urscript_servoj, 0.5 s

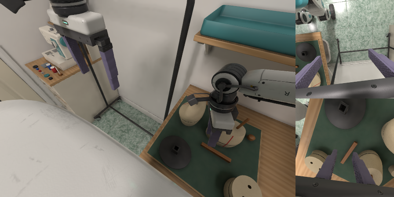R joints 102 9 -113 91 -77 84 -31, 420 -59 150, -6 -23 -97, 95 30 -13, 42. L joints 7 119 17 127 -53 91 -140, 291 331 359, 0 0 -100, 0 100 0, 128. Torso joints 400. Base. Camera 135 43 586, 55 36 -75, 55 -83 0
servoj([1.7817, 0.1535, -1.9644, 1.5830, -1.3484, 1.4591, -0.5424]) # right
rq_move(172) # right
servoj([0.1226, 2.0738, 0.3031, 2.2098, -0.9167, 1.5874, -2.4496]) # left
rq_move(0) # left
set_torso([0.400])
set_base([0.000, 0.000, 0.0000])

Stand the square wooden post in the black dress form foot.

servoj([1.6258, 0.0017, -2.1465, 1.3497, -1.4724, 1.4478, -0.2227]) # right
rq_move(171) # right
